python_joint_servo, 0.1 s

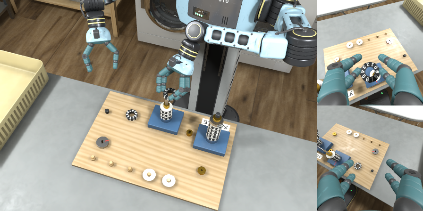R joints 19 62 1 126 78 -82 92, 483 -264 249, 54 38 -76, 57 -82 0, 71, tips 19 -44 131, 19 44 131, -19 44 131, -19 -44 131. L joints 110 24 -101 120 -117 74 -1, 477 -11 236, 64 -15 -75, -23 -97 0, 35, tips 19 25 131, 19 -25 131, -19 -29 131, -19 28 131. Torso joints 731. Camera 1116 266 1111, -53 -26 -81, -44 90 0
right.servo_j([0.329, 1.083, 0.026, 2.196, 1.356, -1.424, 1.599])
right.gripper.move(0.071)
right.move_thumb(0.019, -0.044, 0.131)
right.move_index(0.019, 0.044, 0.131)
right.move_middle(-0.019, 0.044, 0.131)
right.move_ring(-0.019, -0.044, 0.131)
left.servo_j([1.919, 0.426, -1.762, 2.089, -2.048, 1.300, -0.019])
left.gripper.move(0.035)
left.move_thumb(0.019, 0.025, 0.131)
left.move_index(0.019, -0.025, 0.131)
left.move_middle(-0.019, -0.029, 0.131)
left.move_ring(-0.019, 0.028, 0.131)
torso.move(0.731)

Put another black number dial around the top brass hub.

right.servo_j([0.333, 1.082, 0.021, 2.196, 1.356, -1.424, 1.601])
right.gripper.move(0.072)
right.move_ring(-0.019, -0.044, 0.130)
left.servo_j([1.898, 0.317, -1.769, 2.079, -2.072, 1.375, 0.124])
left.move_thumb(0.019, 0.026, 0.132)
left.move_index(0.019, -0.026, 0.131)
left.move_middle(-0.019, -0.013, 0.128)
left.move_ring(-0.019, 0.012, 0.127)
